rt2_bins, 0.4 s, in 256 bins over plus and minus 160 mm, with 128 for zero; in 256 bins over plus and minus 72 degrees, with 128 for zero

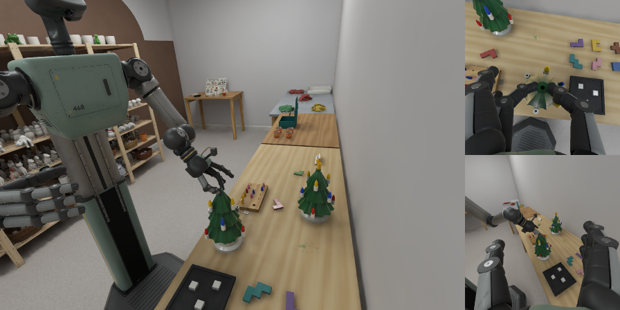R 534 -281 492, 22 97 -11, 97 -23 -3, 126, tips 0 -75 145, 23 74 147, 0 74 147, -23 74 147. L 578 111 254, 59 16 -79, 26 -96 1, 12, tips 0 16 144, 23 -77 145, 0 -14 146, -23 -78 145. Base. Camera 1010 -387 688, -53 73 -42, 83 55 -9

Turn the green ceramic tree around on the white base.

0 128 128 128 128 128 128 0 128 128 128 128 128 128 128 128 128 128 128 128 129 128 126 128 128 128 254 128 128 128 128 128 128 128 128 128 128 128 128 128 128 128
